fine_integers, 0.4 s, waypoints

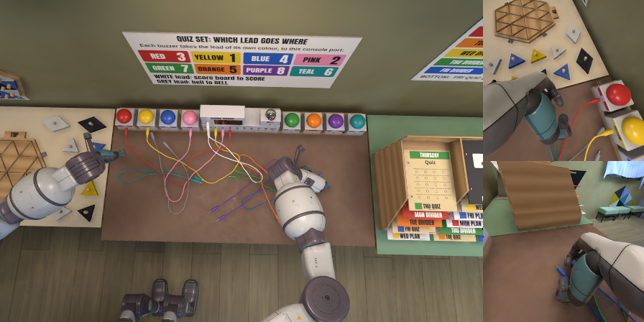R 681 -716 20, 33 -27 -90, -62 -79 1, 17, tips 24 32 133, 25 84 136, 9 55 93. L 735 84 97, 39 -48 -78, 3 -84 54, 10, tips 24 -36 133, 26 -80 135, 9 -54 93. Base. Camera 469 -406 1236, 22 0 -98, 3 -100 1
68118,-71562,2049,27669,-9509,6131,1726,2400,3194,13348,2530,8439,13580,884,5481,9284,73509,8407,9721,25356,1860,5086,1030,2431,-3645,13319,2610,-8022,13549,877,-5408,9256,0,0,0

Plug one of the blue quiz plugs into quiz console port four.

69011,-71334,108,27638,-9360,6181,1732,2401,3225,13349,2502,8389,13571,885,5445,9236,73481,8454,9764,25349,1820,5108,1015,2407,-3612,13316,2578,-8087,13519,877,-5411,9270,-2,33,0
